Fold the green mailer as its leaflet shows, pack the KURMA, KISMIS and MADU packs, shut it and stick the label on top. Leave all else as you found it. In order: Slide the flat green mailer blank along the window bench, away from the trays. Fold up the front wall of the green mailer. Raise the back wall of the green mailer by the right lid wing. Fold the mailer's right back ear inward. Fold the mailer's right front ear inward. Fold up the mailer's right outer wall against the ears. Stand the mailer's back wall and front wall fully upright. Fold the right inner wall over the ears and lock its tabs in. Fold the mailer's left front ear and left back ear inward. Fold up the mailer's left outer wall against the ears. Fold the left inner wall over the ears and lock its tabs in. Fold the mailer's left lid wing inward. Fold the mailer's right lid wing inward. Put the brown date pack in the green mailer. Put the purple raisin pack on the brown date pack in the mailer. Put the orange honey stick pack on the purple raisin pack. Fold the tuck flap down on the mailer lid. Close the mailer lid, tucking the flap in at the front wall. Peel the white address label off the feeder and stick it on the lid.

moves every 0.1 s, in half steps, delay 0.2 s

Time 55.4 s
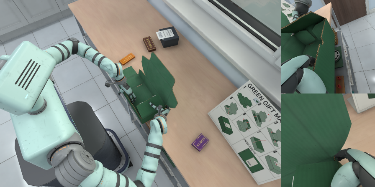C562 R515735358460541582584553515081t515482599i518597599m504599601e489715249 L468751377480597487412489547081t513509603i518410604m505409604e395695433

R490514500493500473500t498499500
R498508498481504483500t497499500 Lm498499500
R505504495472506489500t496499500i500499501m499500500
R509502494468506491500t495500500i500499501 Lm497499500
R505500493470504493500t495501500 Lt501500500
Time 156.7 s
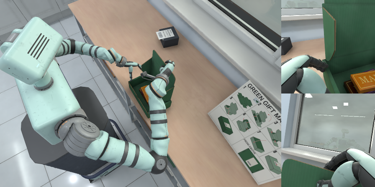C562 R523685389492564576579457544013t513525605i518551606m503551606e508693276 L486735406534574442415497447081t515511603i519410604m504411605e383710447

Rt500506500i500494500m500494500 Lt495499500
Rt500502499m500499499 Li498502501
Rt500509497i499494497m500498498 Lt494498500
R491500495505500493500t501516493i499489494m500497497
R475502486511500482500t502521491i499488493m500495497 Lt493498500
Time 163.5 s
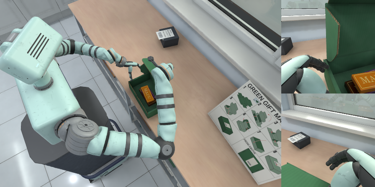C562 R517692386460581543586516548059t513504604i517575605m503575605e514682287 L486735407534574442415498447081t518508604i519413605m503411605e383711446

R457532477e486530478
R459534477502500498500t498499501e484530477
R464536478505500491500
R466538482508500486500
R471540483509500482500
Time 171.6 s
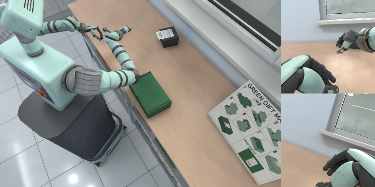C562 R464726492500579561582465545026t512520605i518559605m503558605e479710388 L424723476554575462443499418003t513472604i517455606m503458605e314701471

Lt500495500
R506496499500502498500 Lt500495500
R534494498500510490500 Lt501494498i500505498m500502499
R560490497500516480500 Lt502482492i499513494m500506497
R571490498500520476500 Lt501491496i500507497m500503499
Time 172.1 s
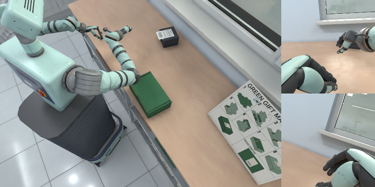C562 R466726492502579561582464544026t512520605i518559605m503558605e479709388 L425723476554575462443499418000t513466605i517457606m503458605e314701471

R572492495498520476500e510486508 Lt501497499i500503499m501500500
R572492493498520476500e513484506 Lt501499499i500502499m501499500
R572492491500520476500e509488505
R569494490500518476500e507490505
R569496486497518474500e507490505
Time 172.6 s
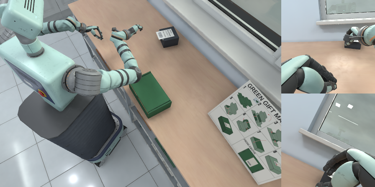C562 R487724491531576557579446529026t512520605i518559605m503558605e482707389 L425723476554575462443499418000t512465604i518458605m504459605e314701471

R570498483497520474500e505490505 Lm500501500
R562500485498518478500
R535498490498510488500
R509496494499502496500
hold
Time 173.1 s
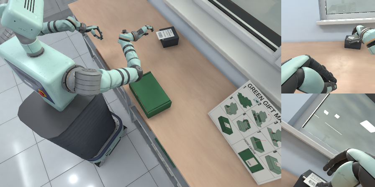C562 R506724488556567549569430518026t512520605i518559605m503558605e483704389 L425723476554575462443499418000t512466604i518458605m504459605e314701471

hold
R508514501503500491500
R517528503505500483500
R517532505506500479500
R519534503506500479500
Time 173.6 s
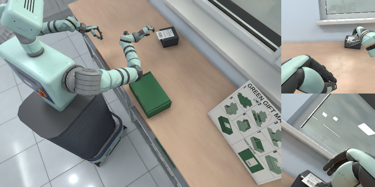C562 R508726488559564550565426517026t512520605i518559605m503558605e483705390 L425723476554575462443499418000t512466604i518458605m504459605e314701471

R519532503505500481500
R521528504505500481500
R527518505504500487500
R534512506501500496500
R536506506
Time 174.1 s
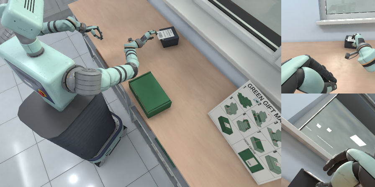C562 R514735491570548553549414513026t512520605i518559605m503558605e476705395 L425723476554575462443499418000t512466604i518458605m504459605e314701471

R534502506500500500500
R521498502
hold
hold
hold
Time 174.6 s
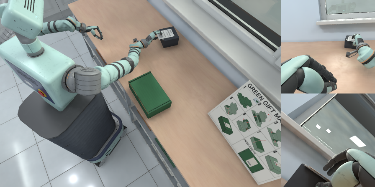C562 R522737493571547553548413513026t512520605i518559605m503558605e472702401 L425723476554575462443499418000t512466604i518458605m504459605e314701471

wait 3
R497494494
hold
hold
R501496496
hold
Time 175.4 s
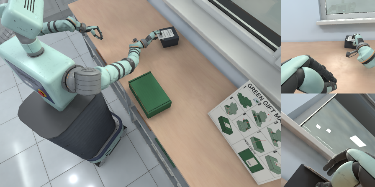C562 R522737492571547553549413513026t512520605i518559605m503558605e473702400 L425723476554575462443499418000t512466604i518458605m504459605e314701471

Rt500506500i500496500m500495500
hold
Rt500506500i500496500m500495500
Rt500506500i500496500m500495500
Rt500505500i500496500m500495500
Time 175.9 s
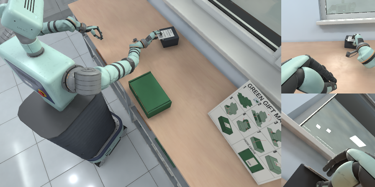C562 R522737492571547553548413513019t512524605i518556605m503555605e472702400 L425723476554575462443499418000t512466604i518458605m504459605e314701471

Rt500505500i500496500m500495500
Rt500505500i500495500m500495500
Rt500506500i500495500m500495500
Rt500506500i500495500m500499500
Ri500495500
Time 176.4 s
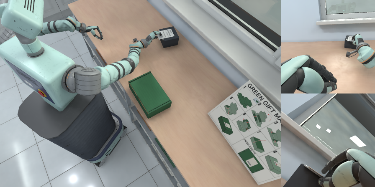C562 R522737492571547553548413513006t513531605i518550605m503549606e472702400 L425723476554575462443499418000t512466604i518458605m504459605e314701471

Rt500501499i500495500
Rt500506498i500498499m500495498
Rt501511496i499495497m500493497
Rt502517494i499493496m501493497
Rm501492496
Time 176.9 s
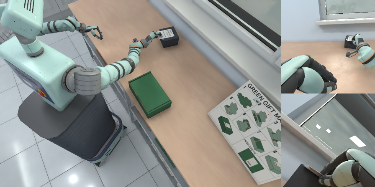C562 R522737492571547553548413513001t512533605i518545606m503549606e472702400 L425723476554575462443499418000t512466604i518458605m504459605e314701471

Ri500491497
Rm500491496
Rt501512495i499491496
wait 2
R497488496
R493478495
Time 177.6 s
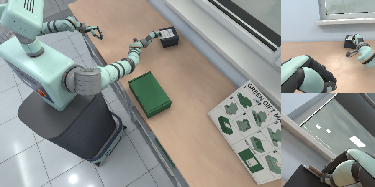C562 R522736492571547553548413513000t513537604i517546605m503549606e472702401 L425723476554575462443499418000t512466604i518458605m504459605e314701471

R489472494
R486468492m501494497
R484458493e526492485
R484450493e528488485
R486446492
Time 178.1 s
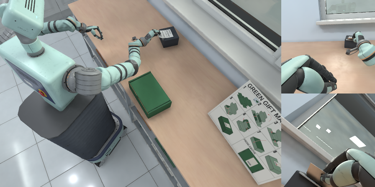C562 R520732492571548553549414513000t512537604i517545605m503546605e478703397 L425723476554575462443499418000t512466604i518458605m504459605e314701471

R486446492
R482448493
R480448491m500496498
R472444479502496500500
R461440464502492500500e532498464
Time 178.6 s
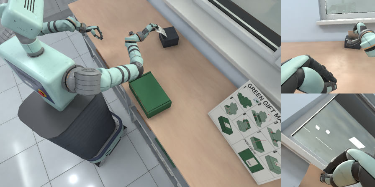C562 R516718490570548553549414513000t513537604i517545605m504546605e485701392 L425723476554575462443499418000t512466604i518458605m504459605e314701471

R458440457502490498500e534496461
R455448455502488498500
R449460452502484500500
R447476453502482500500
R466488469502488500500
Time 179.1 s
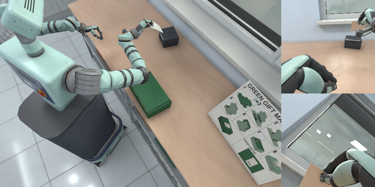C562 R505703482566547558547413516000t513537604i517545605m504546605e492701382 L425723476554575462443499418000t512466604i518458605m504459605e314701471

R490496490
hold
hold
hold
hold
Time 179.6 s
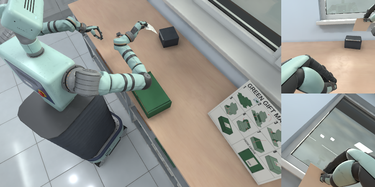C562 R498700475561547564546413520000t513537604i517545605m504546605e495702376 L425723476554575462443499418000t512466604i518458605m504459605e314701471

B499498496
B495491486
B490481472
B485472458
B480466446
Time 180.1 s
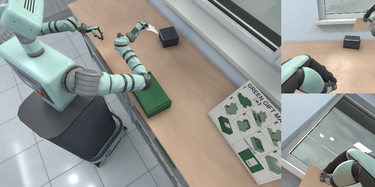C562 R500700473562547563546413519000t513537604i517545605m504546605e496702372 L427723474553575461442499419000t512466604i518458605m504459605e317701470

B476460437
B474457432
B474456430
B475458432
Ri500490496m500497499 B477461438
